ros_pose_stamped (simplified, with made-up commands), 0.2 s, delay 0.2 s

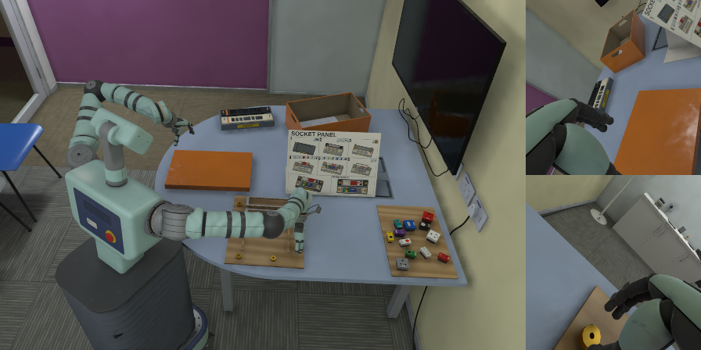R 458 -486 50, 0 1 -100, -89 -46 0, 39, tips 13 13 104, 20 65 105, 6 65 105. L 460 100 332, 0 0 -100, -100 0 0, 81, tips 13 10 103, 18 -89 104, 3 -89 105. Base. Camera -493 -949 1419, 60 41 -68, 57 -82 2
right_pose: {position: {x: 0.4584, y: -0.4856, z: 0.0498}, orientation: {x: -0.855, y: 0.519, z: 0.001, w: 0.003}}
right_gripper: {position: 0.0394}
right_thumb: {thumb_x: 0.0127, thumb_y: 0.0133, thumb_z: 0.1040}
right_index: {index_x: 0.0200, index_y: 0.0651, index_z: 0.1055}
right_middle: {middle_x: 0.0059, middle_y: 0.0655, middle_z: 0.1052}
left_pose: {position: {x: 0.4602, y: 0.0999, z: 0.3325}, orientation: {x: -0.708, y: 0.707, z: 0.001, w: 0.001}}
left_gripper: {position: 0.0806}
left_thumb: {thumb_x: 0.0127, thumb_y: 0.0103, thumb_z: 0.1033}
left_index: {index_x: 0.0178, index_y: -0.0890, index_z: 0.1043}
left_middle: {middle_x: 0.0034, middle_y: -0.0895, middle_z: 0.1053}
base: {forward: 0.0000, left: 0.0000, turn_left: 0.000}

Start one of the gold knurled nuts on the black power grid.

right_pose: {position: {x: 0.4597, y: -0.4845, z: 0.0381}, orientation: {x: -0.855, y: 0.519, z: 0.002, w: 0.003}}
right_gripper: {position: 0.0382}
right_thumb: {thumb_x: 0.0127, thumb_y: 0.0147, thumb_z: 0.1040}
right_index: {index_x: 0.0199, index_y: 0.0637, index_z: 0.1055}
right_middle: {middle_x: 0.0054, middle_y: 0.0640, middle_z: 0.1052}
left_pose: {position: {x: 0.4601, y: 0.1000, z: 0.3325}, orientation: {x: -0.708, y: 0.707, z: 0.001, w: 0.000}}
